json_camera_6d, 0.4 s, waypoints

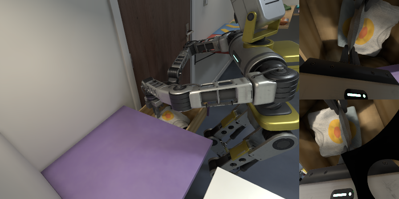R 133 44 990, -3 94 34, -55 -30 78, 6. L 46 92 950, 24 84 49, 55 29 -78, 7. Base. Camera 719, -15 -80 -58
{"right": {"position": [0.133, 0.044, 0.990], "rotation": [-0.832, 0.166, -0.529, -0.554, -0.296, 0.778], "gripper": 0.006}, "left": {"position": [0.046, 0.092, 0.950], "rotation": [0.796, -0.462, 0.391, 0.554, 0.295, -0.778], "gripper": 0.007}, "base": [0.000, 0.000, 0.000]}

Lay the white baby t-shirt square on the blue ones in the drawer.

{"right": {"position": [0.130, 0.049, 1.001], "rotation": [-0.832, 0.166, -0.529, -0.554, -0.295, 0.779], "gripper": 0.006}, "left": {"position": [0.043, 0.096, 0.960], "rotation": [0.796, -0.462, 0.392, 0.554, 0.295, -0.778], "gripper": 0.007}, "base": [0.000, 0.000, 0.000]}
